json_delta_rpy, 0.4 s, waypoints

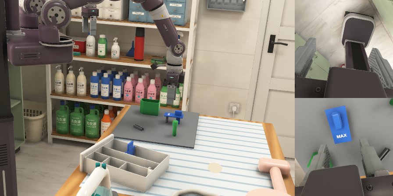R 506 -326 118, -1 0 -100, -67 -74 0, 54. L 348 224 322, 0 0 -100, 0 -100 0, 94. Base. Camera -325 -1513 601, 49 81 -32, 87 -50 6

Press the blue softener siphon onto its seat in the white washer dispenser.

{"right": {"position": {"x": 3.9, "y": 3.0, "z": 0.0}, "rotation": {"roll": 0.4, "pitch": -0.6, "yaw": 1.5}}, "left": {"position": {"x": -0.5, "y": -0.3, "z": 0.2}}, "base": {"forward": 0.1, "left": 0.0, "turn_left": 0.0}}
